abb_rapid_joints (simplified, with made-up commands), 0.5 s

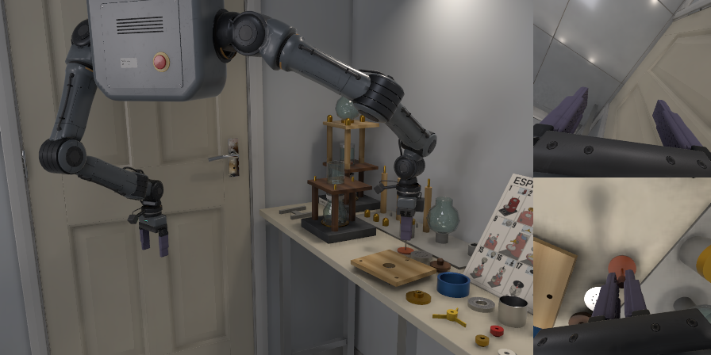R joints -2 65 -19 71 -62 -17 161, 312 -599 854, 0 0 -100, 100 0 0, 12. L joints -33 3 -8 100 5 -67 -17, 200 215 746, 0 0 -100, 34 94 0, 94. Torso joints 583. Base. Camera -1134 -755 1357, 90 37 -22, 38 -93 -2
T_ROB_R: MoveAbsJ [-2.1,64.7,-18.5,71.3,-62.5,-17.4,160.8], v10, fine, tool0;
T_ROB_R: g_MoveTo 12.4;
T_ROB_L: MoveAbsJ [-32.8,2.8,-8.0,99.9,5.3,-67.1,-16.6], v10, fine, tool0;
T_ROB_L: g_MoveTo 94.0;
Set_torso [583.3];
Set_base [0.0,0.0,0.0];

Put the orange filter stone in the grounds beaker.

T_ROB_R: MoveAbsJ [-5.7,70.1,-15.4,79.3,-65.5,-15.5,163.3], v80, fine, tool0;
T_ROB_R: g_MoveTo 0.0;
Set_base [-0.1,-0.1,0.0];
